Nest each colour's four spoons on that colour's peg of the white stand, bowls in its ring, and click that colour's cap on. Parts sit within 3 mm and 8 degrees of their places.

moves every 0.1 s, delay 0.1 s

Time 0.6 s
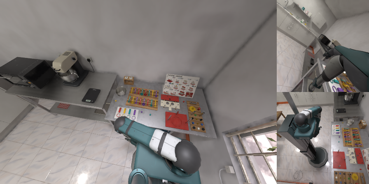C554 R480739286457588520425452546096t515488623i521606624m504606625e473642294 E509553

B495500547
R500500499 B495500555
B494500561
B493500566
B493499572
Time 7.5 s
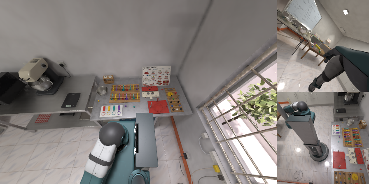C553 R447739208487588454466452419078t515488623i517605624m505558607e439642199 E410553

Rm501486471
hold
Rm500498494
hold
R499500497t500505502i500490502m500500497
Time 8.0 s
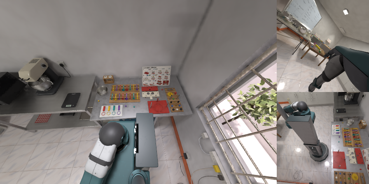C553 R447739208487588454466452419072t515488623i515605624m506543575e439642199 E410553

R492500479t500512502i500483502
R484500461500501500500t500512501i500484501
R472498465501505500500t500512500i500489500
R462496479501509500500i500490500
R453495490501513500500i500488500
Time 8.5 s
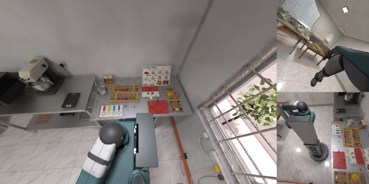C553 R435739194484588456461453421046t515504626i515585626m506544574e433630199 E410553

R449494498501514499500t500502498i500489500
R448494504501515499500t500509500i500488500
R447495509501515500500t500512500i500488500
R447495514502515500500t500511500i500487500
R448494517502514500500t500510500i500494500
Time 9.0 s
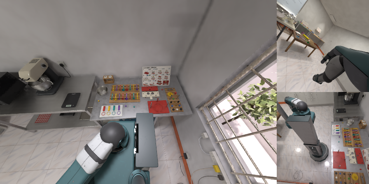C553 R407736197474589463440455434026t515514625i515567626m506544574e413621210 E410553

R450494520501514500500t500510500i500494500
R452495523501514500500t500511500i500496500
R453495527501514499500t500512500
R455496529501514499500t500503499i500497499
R456495532501513500500t501509497i502489496m500500499
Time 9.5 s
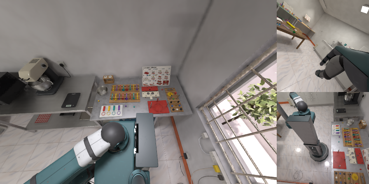C553 R381733210467590472424457451008t515529625i516560626m506544574e397613226 E410553

R458495535501513500500t500504500i500500499m501500500
R461495538501513499500t500503501i500502501m501500500
R463496540501513499500m500500501
R465495542501513499500t500504499i500496499m499500500
R467495544501513499500t500501500i500501500
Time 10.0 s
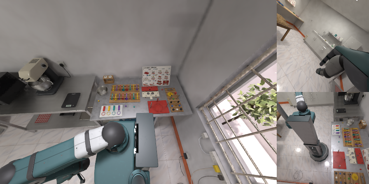C553 R360731230463591482414459470004t515532625i516559625m506544574e388608245 E410553

R470495546501513499500
R472496547501512500500i499504501
R476496548501512500500
R479496550501512499500
R480495552501512499500
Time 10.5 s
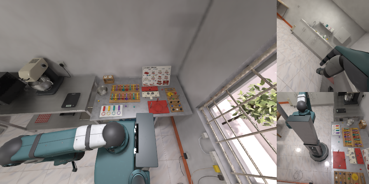C553 R346729256461592492408461491004t515533625i516560625m506544574e383604265 E410553

R483495552501512499500t500501500
R486496553500512499500
R489496553500512499500
R492496554501512499500
R494496555501512499500
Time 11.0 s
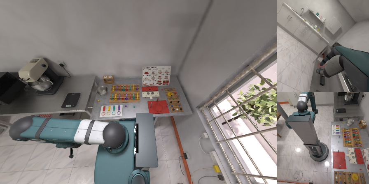C553 R339726284463593501408463512003t515533625i516560625m506544574e383600284 E410553

R497496555500512499500
R501496555500512499500
R503495555501511499500
R505496555501511499500
R508496554500511499500
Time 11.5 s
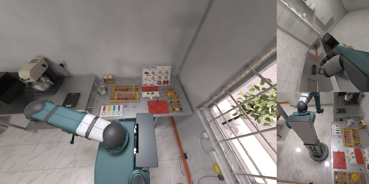C553 R339724313465593509412464531003t516533625i516560625m506544574e388597301 E410553

R512496554500512499500
R514496553500511499500
R516496552500511499500
R519496552500511499500
R521496551500511499500
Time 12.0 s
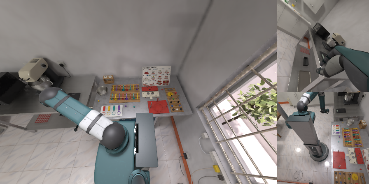C553 R347722341470594515420466550003t515533625i516560625m506544574e395595318 E410553

R524496549500511499500
R526496548500511499500
R528496548500511499500
R529496547500511499500
R533496544500511499500
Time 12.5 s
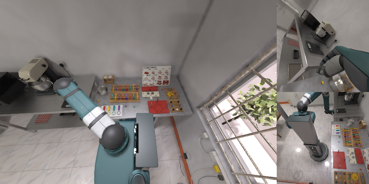C553 R361720367475595520432468565003t516533625i516560625m506544574e406592331 E410553

R535496542500511499500
R537496541500511499500
R537496541500511499500
R540496538500511499500
R542497535499511499500
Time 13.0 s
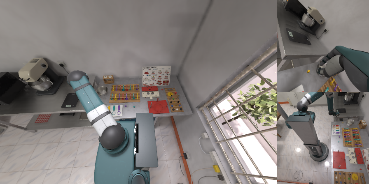C553 R381718388481595524446469578003t516534625i516560625m506544574e419590342 E410553

R544497533499511499500
R545496532500511499500
R546496530500510499500
R547496528500510499500
R549496525499511499500
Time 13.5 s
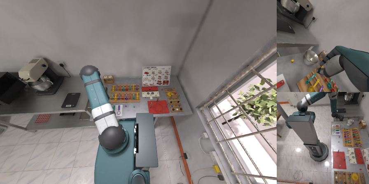C553 R405716405487596526462471588003t516533625i516560625m506544574e434588349 E410553

R550496523499511499500
R551496522500510499500
R551496521500510499500
R552496516499511499500
R554496512499511499500
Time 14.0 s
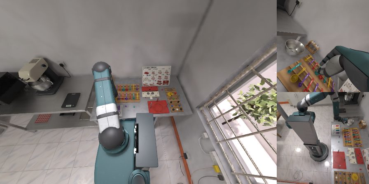C553 R432714415494596526480473594003t516534625i516560625m506544574e450586354 E410553

R555496510499511499500
R552497510499510499500
R541498508500508499500
R529498505500506500500
R515499502
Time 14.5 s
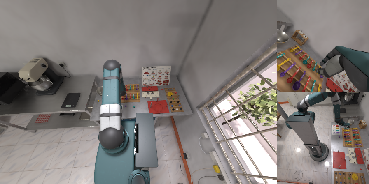C553 R456713420498597526496474597003t515534625i516560625m506544574e462584355 E410553

hold
R502500500
hold
hold
hold
R500501500
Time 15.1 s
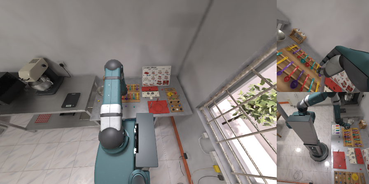C553 R457713420499597526497474597003t515534625i516560625m506544574e463584355 E410553

R500505500e500505500
R500511500e500511500
R500516500e500516500
R500520500e500520501
R500524500e500523502
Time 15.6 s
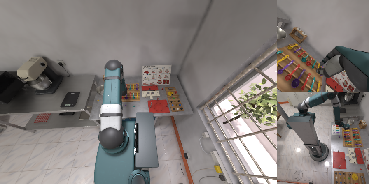C553 R457714420499597526497474597003t515534625i516560625m506544574e463585355 E410553

R500522500e500522501
R500520500e500520500
R500519500e500519500
R500518499e500518500
R500517500e500517499
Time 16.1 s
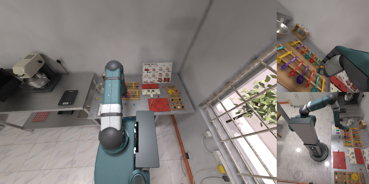C553 R457715420499597526497474597003t515534625i516560625m506544574e463586356 E410553

R500519500e500519499
R500521500e500521500
R500521500e500521500
R500521500e500521500
R500520500e500520500
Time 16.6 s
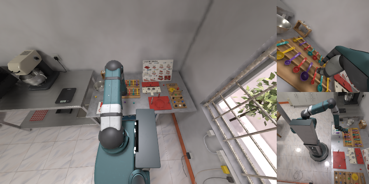C553 R457714420499597526497474597003t515534625i516560625m506544574e463586356 E410553

R500519500e500519500
R500518500e500519500
R500519500e500519500
R500519499e500519500
R500519499e500519500
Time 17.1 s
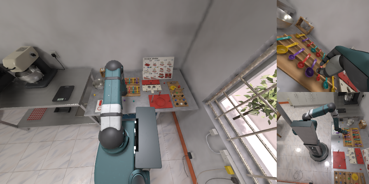C553 R457715420499597526497474597003t515534625i516560625m506544574e463586356 E410553

R500518500e500518499
R500515500e500516498
R500509500e500510498
R500504500
hold
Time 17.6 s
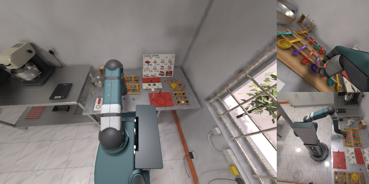C553 R457713420499597526497474597003t515534625i516560625m506544574e463584355 E410553

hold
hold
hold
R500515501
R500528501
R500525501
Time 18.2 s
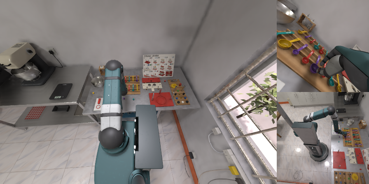C553 R457717420499597526497474597003t515534625i516560625m506544574e463590357 E410553

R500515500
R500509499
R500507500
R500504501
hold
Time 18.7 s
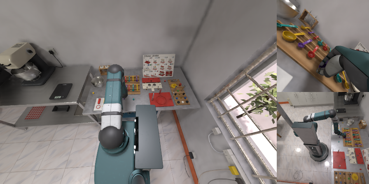C553 R457724420499597526497474597003t516534625i516560625m506544574e463595359 E410553

hold
R500494499
R500488500
R500481500
R500478500
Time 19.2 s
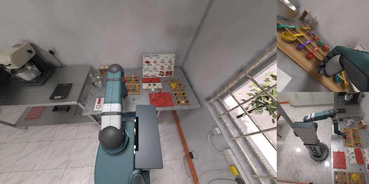C553 R457721420499597526497474597003t516534625i516560625m506544574e463591357 E410553

R500485500
hold
hold
hold
R507508497501502500500
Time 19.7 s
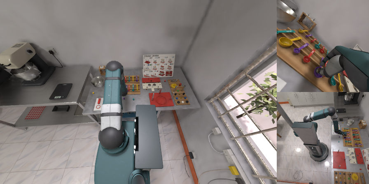C553 R457716420499597526497474597003t516534625i516560625m506544574e463587356 E410553

R513515495502503501500
R512514496502503501500
R508509497502502501500
R504508498
R501509499
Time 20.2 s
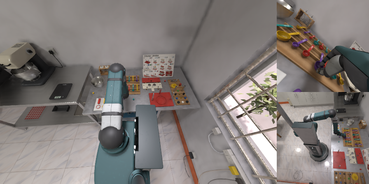C553 R462721419498596529501471596003t516534625i516560625m506544574e466594358 E410553

R500509500
R500507500
R500504500
hold
hold
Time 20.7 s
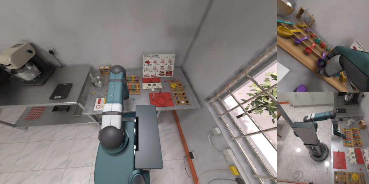C553 R462725419498596529501471596003t516534625i516560625m506544574e466597359 E410553

Rt500506500i501495500
hold
Ri501495500
Rt499506500i500495500
Ri500495500
Rt500504499i500496499
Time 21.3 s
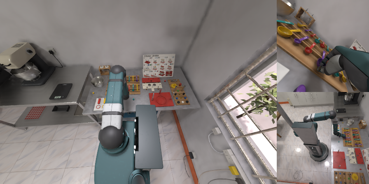C553 R462725419498596529501471596000t515540625i516555626m506544574e466596359 E410553

Rt501508497i501492497m501500498
Rt502513494i503488494m501500497
Rt502515494i502490495
Rt503515494m500500497
Rt502513495i501489495
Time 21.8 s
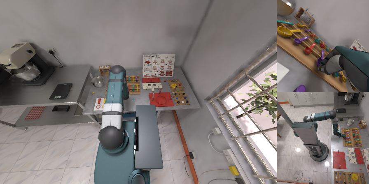C553 R462725419498596529501471596000t515542624i517553625m507544571e466596359 E410553

Rt503512496i502488495
Rt503511496
hold
hold
hold
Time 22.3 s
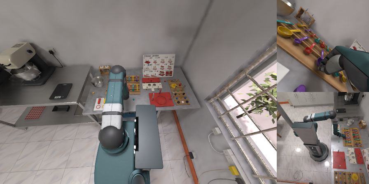C553 R462725419498596529501471596000t516542624i518553625m506544570e466596359 E410553

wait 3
R500496500
R501491499
R501483497
R502477493
R506479480500501500500
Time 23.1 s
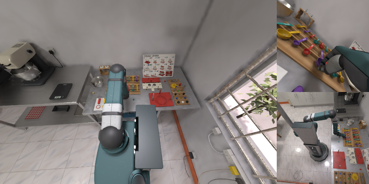C553 R462720418499596529501471596000t516542624i518553625m506544570e466590357 E410553

R510485467500502499500
R512492460
R513496457500502498500
R513499456500502498500
R514499456500502498500
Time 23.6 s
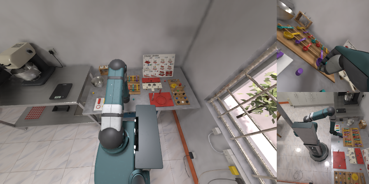C553 R468713398501596529504471596000t516542624i518553625m506544570e470583354 E410553

R513499456500502498500
R513499456500503498500
R513499457500503497500
R513499460500502497500
R508500475500502498500
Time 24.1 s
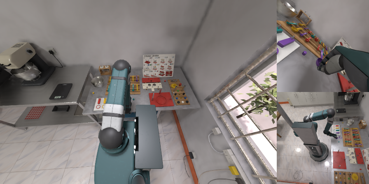C553 R475713374507595530507470595000t516542624i518553625m506544570e476586355 E410553

R503501491
hold
hold
B501500500
B508500502
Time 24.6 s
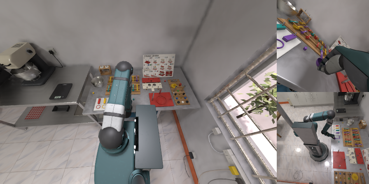C553 R476713370508595530507470595000t516542624i518553625m506544570e477587355 E410553

B522500504
B537500506
B549500508
B555501510
B556501510
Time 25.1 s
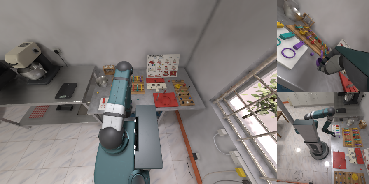C553 R476713370508595530507470595000t516542624i518553625m506544570e473587355 E410553

B551500508
B542500506
B530500506
B515500503
hold
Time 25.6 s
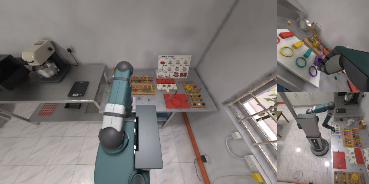C553 R477713370508595530507470595000t516542624i518553625m506544570e478587355 E410553

hold
hold
hold
hold
hold
